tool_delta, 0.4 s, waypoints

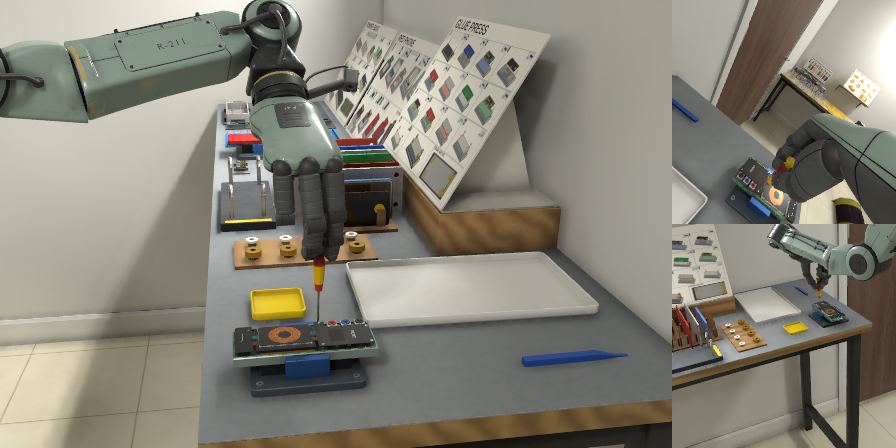R -20 287 707, 5 99 -13, 24 -14 -96, 1, tips 21 45 148, 31 66 150, 8 63 149, -14 50 70. Base. Camera 425, 0 35 94, 100 0 0

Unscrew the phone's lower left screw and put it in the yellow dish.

R495502502501509430499t502506498i498494498m500500500r500500501 B499500500
